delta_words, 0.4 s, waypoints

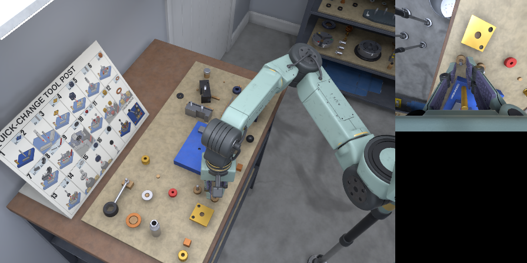R 60 848 430, 0 100 0, -100 0 7, 22. Base. Camera 906, 1 80 60, 100 -1 0

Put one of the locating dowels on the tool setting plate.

R down 5 tipaway 0 B500500500
